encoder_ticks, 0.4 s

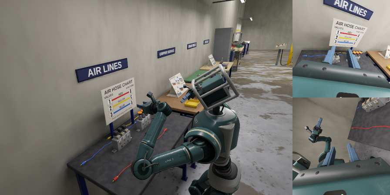R joints 21 57 29 134 -54 78 42, 300 -202 1243, 28 92 -29, 47 -39 -79, 38. L joints 82 55 -32 138 -122 83 55, 432 170 1328, 93 -33 -18, -33 -94 5, 38. Torso joints 415. Base. Camera -98 906 1726, 52 -77 -36, -84 -54 -5
2285,2695,2378,3572,1438,2932,2531,38,2980,2672,1680,3613,655,2995,2674,38,415,0,0,2048

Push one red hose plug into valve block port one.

2526,2840,2044,3571,1413,2911,2529,38,2958,2649,1618,3592,554,3061,2751,38,415,0,0,2048
